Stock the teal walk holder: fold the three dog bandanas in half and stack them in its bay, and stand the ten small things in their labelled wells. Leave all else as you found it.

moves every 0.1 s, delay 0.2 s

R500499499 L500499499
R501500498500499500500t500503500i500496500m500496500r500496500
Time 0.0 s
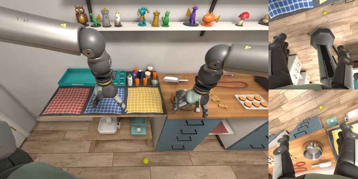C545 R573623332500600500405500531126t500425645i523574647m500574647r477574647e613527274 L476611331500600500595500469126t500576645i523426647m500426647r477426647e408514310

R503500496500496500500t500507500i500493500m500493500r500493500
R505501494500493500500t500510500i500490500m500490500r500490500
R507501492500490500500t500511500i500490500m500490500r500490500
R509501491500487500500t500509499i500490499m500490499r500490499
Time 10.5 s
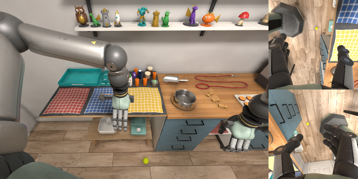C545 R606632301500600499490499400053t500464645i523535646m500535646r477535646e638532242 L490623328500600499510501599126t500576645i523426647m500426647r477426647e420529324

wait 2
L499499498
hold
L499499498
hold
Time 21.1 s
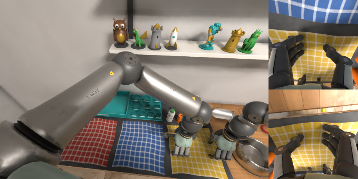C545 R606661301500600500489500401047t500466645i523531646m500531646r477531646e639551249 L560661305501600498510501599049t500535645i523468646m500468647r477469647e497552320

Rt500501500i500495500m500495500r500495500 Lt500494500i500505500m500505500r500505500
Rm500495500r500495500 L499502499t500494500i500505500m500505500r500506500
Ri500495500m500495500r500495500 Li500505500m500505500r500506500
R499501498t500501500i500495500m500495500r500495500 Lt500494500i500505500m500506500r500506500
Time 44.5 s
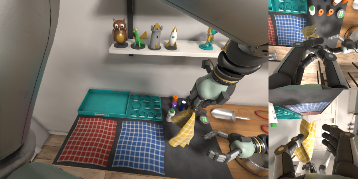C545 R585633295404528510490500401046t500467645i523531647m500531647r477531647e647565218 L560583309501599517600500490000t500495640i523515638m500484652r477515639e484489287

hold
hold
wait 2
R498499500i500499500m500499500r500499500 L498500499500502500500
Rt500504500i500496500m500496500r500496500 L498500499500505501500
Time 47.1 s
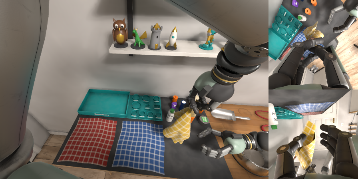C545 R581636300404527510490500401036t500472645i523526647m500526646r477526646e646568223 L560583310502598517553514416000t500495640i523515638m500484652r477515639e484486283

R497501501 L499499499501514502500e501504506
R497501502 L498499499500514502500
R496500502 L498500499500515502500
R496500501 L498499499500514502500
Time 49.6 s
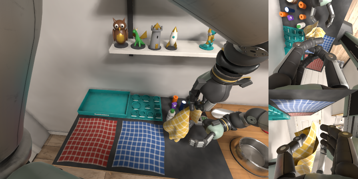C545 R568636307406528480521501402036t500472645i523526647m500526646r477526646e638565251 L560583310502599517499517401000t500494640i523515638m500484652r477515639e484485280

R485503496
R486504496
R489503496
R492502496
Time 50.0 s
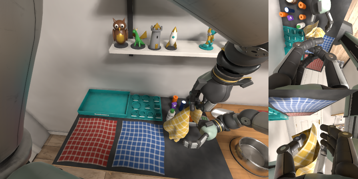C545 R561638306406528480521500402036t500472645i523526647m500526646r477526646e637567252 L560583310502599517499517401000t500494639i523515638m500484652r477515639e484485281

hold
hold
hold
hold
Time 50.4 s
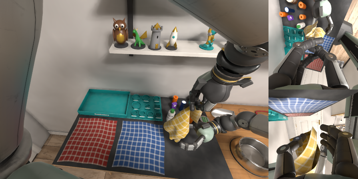C545 R558639305406528480521500402036t500472645i523526647m500526646r477526646e637568251 L560583310502599517499517401000t500495640i523515638m500484652r477515639e484485281

hold
hold
hold
hold
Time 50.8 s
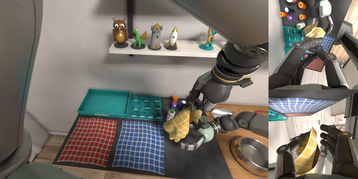C545 R558639305406528480521501402036t500472645i523526647m500526646r477526646e637568251 L560583310502599517499517401000t500495640i523515638m500484652r477515639e484485281

hold
hold
hold
hold
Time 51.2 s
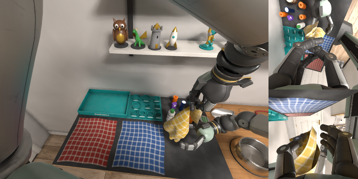C545 R558639305406528480521501402036t500472645i523526647m500526646r477526646e637568251 L560583310502599517499517401000t500494639i523515638m500484652r477515639e484485281

Rt500502500i500497500m500498500r500498500
Rt500505500i500495500m500495500r500495500
Ri500495500
Rt500505500i500495500m500495500r500495500
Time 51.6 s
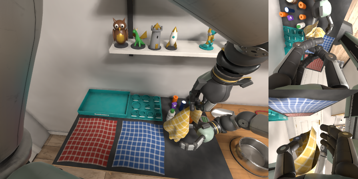C545 R558639305406528480521501402035t500473645i523526647m500526646r477526646e637568251 L560583310502599517499517401000t500495640i523515638m500484652r477515639e484485281

Rt500505500i500495500m500495500r500495500
Rt500505500i500495500m500495500r500495500
Rt500505500i500495500m500495500r500495500
Rt500505500i500495500m500495500r500495500
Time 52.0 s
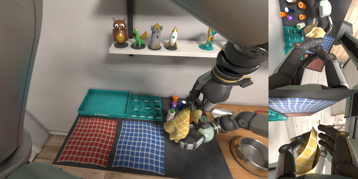C545 R558639305406528480521501402024t500478645i523520647m500520646r477520646e637568251 L560583310502599517499517401000t500494640i523515638m500484652r477515639e484485281

Rt500505500i500495500m500495500r500495500
Rt500505500i500495500m500495500r500495500
Rt500505500i500495500m500495500r500495500
Rt500505500i500495500m500495500r500495500
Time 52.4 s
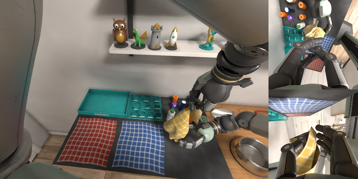C545 R558639305406528480521501402013t500483645i523514647m500514646r477515647e637568251 L560583310502599517499517401000t500494639i523515638m500484652r477515639e484485281

Rt500505500i500495500m500495500r500495500
Rt500505500i500495500m500495500r500495500
Rt500505500i500494500m500495500r500495500
Rt500505500i500494500m500495500r500495500
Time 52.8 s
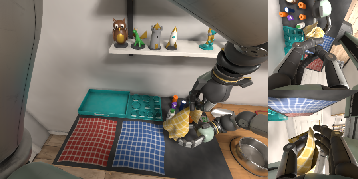C545 R558639305406528480521501402003t500488645i523509647m500509647r477510647e637568251 L560583310502599517499517401000t500495640i523515638m500484652r477515639e484485281

Rt500506500i500494500m500493500r500495500
Rt500503499i500498500m500497499r500497500
Rt500510495i500496498m500492496r500496498
Rt500517492i500493497m500488495r500493497
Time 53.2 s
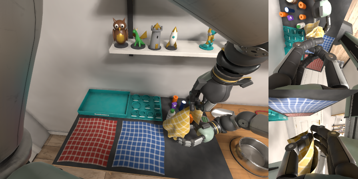C545 R558639305406528480521501402000t500490646i523503647m500508648r477504647e637568251 L560583310502599517499517401000t500495640i523515638m500484652r477515639e484485281

Rt500520490i500491496m500486494r500492496
hold
hold
Ri500499499
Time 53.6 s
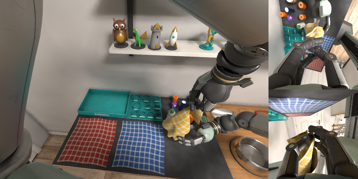C545 R558639305406528480521501402000t500493646i523496645m500509649r477497644e637568251 L560583310502599517499517401000t500494639i523515638m500484652r477515639e484485281

hold
hold
hold
hold
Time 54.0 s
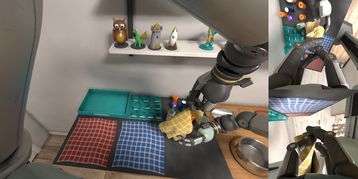C545 R558639305406528480521501402000t500495645i523492643m500511649r477494643e637568251 L560583310502599517499517401000t500495640i523515638m500484652r477515639e484485281

hold
hold
hold
hold
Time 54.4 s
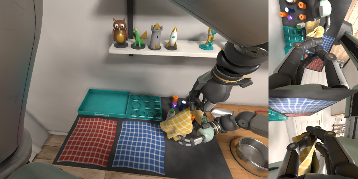C545 R558639305406528480521501402000t500496645i523492643m500511649r477494643e637568251 L560583310502599517499517401000t500495640i523515638m500484652r477515639e484485281

hold
hold
hold
hold
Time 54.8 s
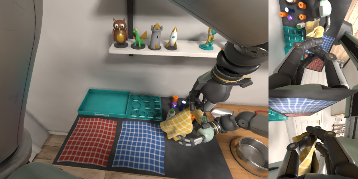C545 R558639305406528480521501402000t500496645i523492643m500511649r477494643e637568251 L560583310502599517499517401000t500494639i523515638m500484652r477515639e484485281

hold
hold
hold
hold
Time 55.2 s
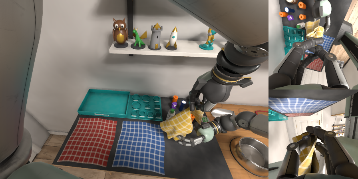C545 R558639305406528480521501402000t500496645i523492643m500511649r477494643e637568251 L560583310502599517499517401000t500495640i523515638m500484652r477515639e484485281

R503499499500501499500
R508498498 L497499499
R515497497501502498500 L496500499
R520496496501503497500 L495500499
R524494496502504496500 L494500499
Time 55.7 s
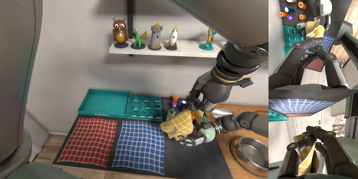C545 R560639305406528481520500402000t500496645i523492643m500511649r477494643e638568250 L560583310502599517499517401000t500494640i523515638m500484652r477515639e484485281

R526493495502504496500 L494501499
R526491496501504496500 L494502499
R525491496501504496500 L494502499
R524490496501504496500 L495503500
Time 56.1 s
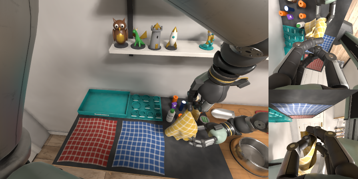C545 R569637304407533486515502401000t500496645i523492643m500511649r477494643e642563243 L558583310502599517499517401000t500494639i523515638m500484652r477515639e483485281

R523489496501504496500 L495503500
R522488496502504496500 L495504499
R520487496502504496500 L495504499
R517487497501504496500 L495504499
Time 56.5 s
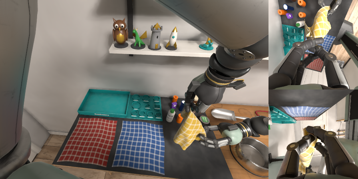C545 R582633302408539494508503400000t500496645i523492643m500511649r477494643e644558236 L556585310502599517499517401000t500495640i523515638m500484652r477515639e482485282

R515486497501504496500 L496504499501500500500
R513486497501504496500 L496505499
R511486498502504496500 L496506498
R508485498502504497500 L497505499
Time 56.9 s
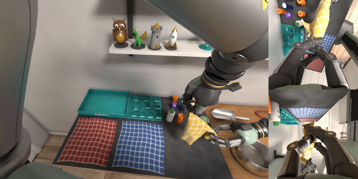C545 R591628301410545501502505400000t500496645i523492643m500511649r477494643e646554228 L555587310502598517499518402000t500494640i523515638m500484652r477515639e481485283

R506484498501504496500 L498505499
R503484498501504495500 L498506499
R502484499501504493500 L498507498
R501482499500503492500 L498507498
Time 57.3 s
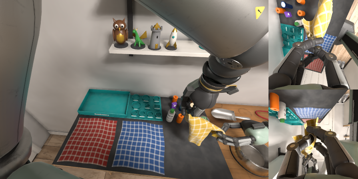C545 R595622301413549507495507400000t500496645i523492643m500511649r477494643e647552221 L554590310502598518499518402000t500494639i523515638m500484652r477515639e482486284

R500480499500503492500 L498508498
R500479499500504492500 L498510499
R500478499500503492500 L498511499500501500500
R500476499500503491500 L499512498
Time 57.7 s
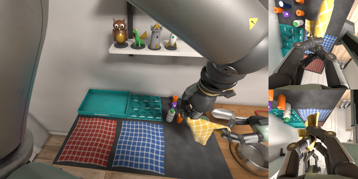C545 R596614300420559513491509401000t500496645i523492643m500511649r477494643e647550214 L554593309502598518499518402000t500495640i523515638m500484652r477515639e483487285

R500476499500503491500 L499512498
R499475499500503492500 L498512499
R499473499500504492500 L498514499
R499473498500504492500e498488497 L498515498
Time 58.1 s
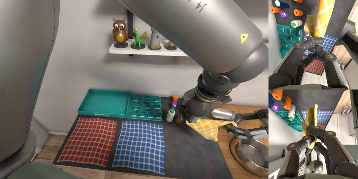C545 R597605300429568517487510401000t500496644i523492643m500511649r477494643e647547210 L554599309502598518498518402000t500494640i523515638m500484652r477515639e485489287

R499472499500503492500 L498515498
R498474499500503493500 L498513498
R497477499500502494500 L498512499
R498482500500502495500 L498509499
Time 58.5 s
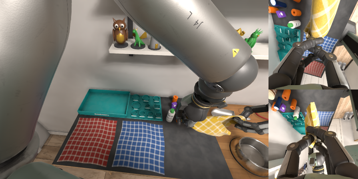C545 R598593300439576521482513402000t500496644i523492643m500511649r477495643e647543209 L554605309502598518498518402000t500494639i523515638m500484652r477515639e488492290

R499488500500501497500 L498506499e503507508
R499492499 L498504499
hold
Rm500482493 L499499499
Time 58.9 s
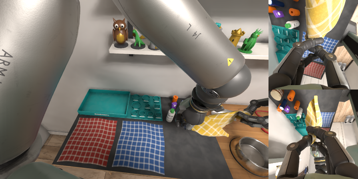C545 R598586300445581523480514403000t500496644i523492643m500511649r477497644e646539210 L554610309502598518498518402000t500495640i523515638m500484652r477515639e489494292

hold
hold
hold
hold
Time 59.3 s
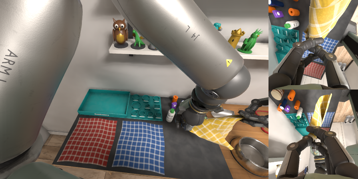C545 R598585300445581523480514403000t500497644i523492643m500512650r477494643e646539209 L554610309502598518498518402000t500494640i523515638m500484652r477515639e489495292

hold
Lm500533484
Lt500489491i500495502m500529486r500495501
Lt500506501i500481507m500511494r500482506
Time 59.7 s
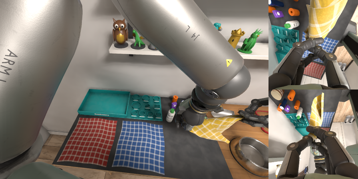C545 R598585300445581523480514403000t500497644i523492643m500512650r477494643e646539209 L554610309502598518498518402000t500494639i523515638m500484652r477515639e489495292

Lt500525506i500468508m500492497r500469508
Lt500528506i500465506m500487496r500467506
Lt500538507i500488503m500506496r500487503
Lt500542506i500516497m500524494r500515497
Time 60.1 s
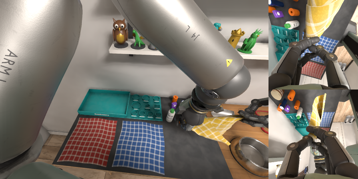C545 R598586300445581523480514403000t500497644i523492643m500512650r477494643e646539210 L554610309502598518498518402000t500500640i523501643m500485650r477501643e489495292

Lt500517503i500528493m500533491r500527493
Lt500530496i500486501m500486500r500485501
Lt500518495i500475502
Lt500513495
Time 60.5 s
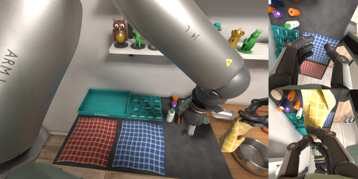C545 R598586300445581523480514403000t500497644i523492643m500512650r477494643e646539210 L554610309502598518498518402025t500541650i523499644m500499644r477499644e489495292

Lt500500497
Lt500493499m500496500
Lt500490500
Lt500489500
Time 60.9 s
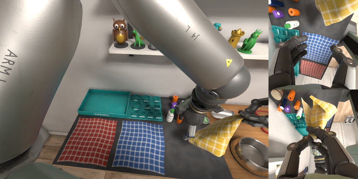C545 R598585300445581523480514403000t500497644i523492643m500512650r477494643e646539209 L554610309502598518498518402062t500555645i523476646m500475647r477475647e489495292

Lt500488500
Lt500488500
Lt500488500
Lt500488500
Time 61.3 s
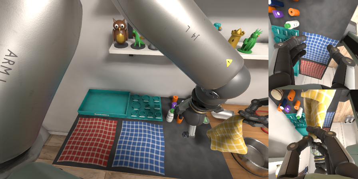C545 R598585300445581523480514403000t500497644i523492643m500512650r477494643e646539209 L554610309502598518498518402052t500544645i523474646m500474647r477474647e489495292

Lt500493499i500503500m500503499r500504499
Lt500482495i500510498m500510497r500510497
Lt500498499i500499500m500499500r500500499
Lt500497500i500499500m500499500r500499500
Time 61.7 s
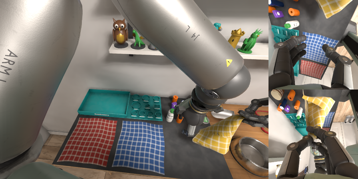C545 R598585300445581523480514403000t500497644i523492643m500512650r477494643e646539209 L554610309502598518498518402040t500532645i523474646m500475647r477474647e489495292

Lt500503502i500495501m500494501r500494501
Li500497501m500497501r500497501
hold
hold
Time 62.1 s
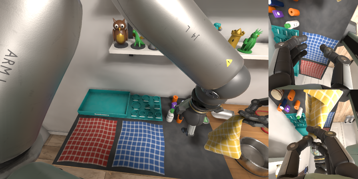C545 R598585300445581523480514403000t500497644i523492643m500512650r477494643e646539209 L554610309502598518498518402033t500527644i523476646m500476646r477476646e489495292

hold
hold
hold
L497499499499497499500
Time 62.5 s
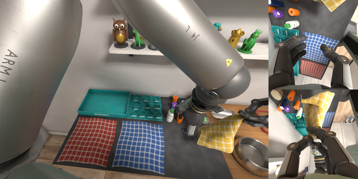C545 R598585300445581523480514403000t500497644i523492643m500512650r477494643e646539209 L554610309502598518498518402036t500528645i523474647m500474647r477474647e489495292

L496499499499494498500
L495500500498492497500
L494500500497489496500
L493499500497487495500
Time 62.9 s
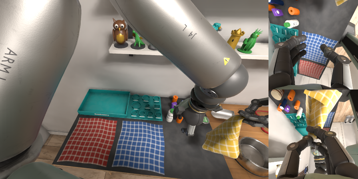C545 R598586300445580523480514403000t500497644i523492643m500512650r477494643e646539210 L554610309502599517503517401036t500528645i523474647m500474647r477474647e488495294

L493499499496485495500
L493500498496484495500
L493500499496484494500
L493500499496484494500
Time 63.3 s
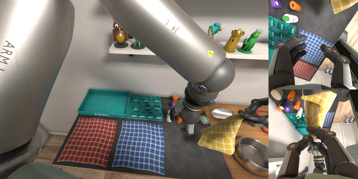C545 R598585300445581523480514403000t500497644i523492643m500512650r477494643e646539209 L552610309506599513523511403036t500528645i523474647m500474647r477474647e483496299

L493500499496484494500
L493499499496484494500
L494500499496484495500
L494500498496484495500
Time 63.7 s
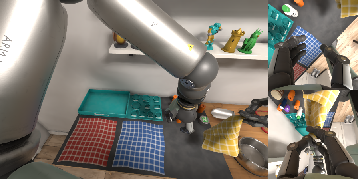C545 R598585300445580523480514403000t500497644i523492643m500512650r477494643e646539209 L549611309512599509546502411036t500528645i523474647m500474647r477474647e476498305

L495500499496484494500
L495501499496484494500
L496500499496484495500
L496500498496484495500e491504506
